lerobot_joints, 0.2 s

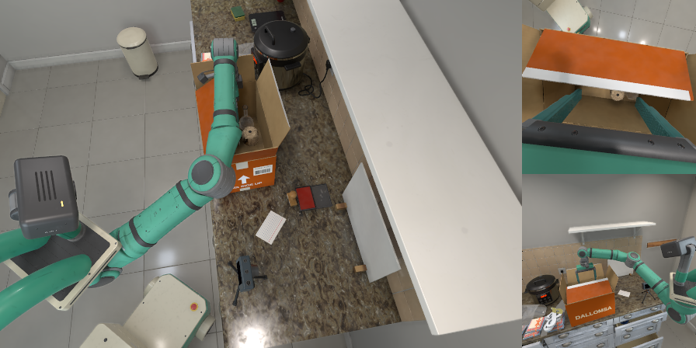R joints 35 114 -87 67 111 -101 81, 740 -9 319, 0 0 -100, 72 70 0, 128. Camera 172 -506 1240, 38 25 -89, 54 -84 0
{"j1.pos": 34.6, "j2.pos": 113.5, "j3.pos": -87.2, "j4.pos": 66.8, "j5.pos": 110.7, "j6.pos": -101.4, "j7.pos": 80.6, "grip.pos": 100}

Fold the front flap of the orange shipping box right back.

{"j1.pos": 35.7, "j2.pos": 112.2, "j3.pos": -88.3, "j4.pos": 70.5, "j5.pos": 110.4, "j6.pos": -98.7, "j7.pos": 82.3, "grip.pos": 100}
